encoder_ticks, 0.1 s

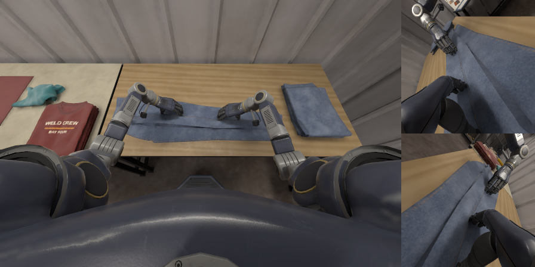R joints 41 32 -53 63 63 -75 -94, 500 -169 839, 15 1 -99, 2 100 1, 96, tips 15 -12 123, 21 106 124, 4 106 126, -13 107 122, -28 104 102. L joints 34 41 -53 50 72 -74 -101, 536 178 839, 15 -3 -99, 6 100 -2, 96, tips 15 12 123, 21 -106 124, 4 -106 126, -13 -107 121, -27 -103 103. Torso joints 699. Base. Head 0 66. Camera 94 0 1537, 41 0 -91, 0 -100 0
2512,2407,1450,2770,2762,1193,975,96,15,-12,123,21,106,124,4,106,126,-13,107,122,-28,104,102,2436,2515,1443,2614,2868,1209,893,96,15,12,123,21,-106,124,4,-106,126,-13,-107,121,-27,-103,103,699,0,0,2048,2049,2798

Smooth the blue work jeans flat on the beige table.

2532,2388,1444,2796,2748,1182,979,96,15,-13,123,21,106,125,4,106,126,-13,107,122,-28,104,102,2459,2495,1436,2648,2854,1202,903,96,15,12,123,21,-106,124,4,-106,125,-13,-107,121,-28,-105,102,699,0,0,2048,2049,2797
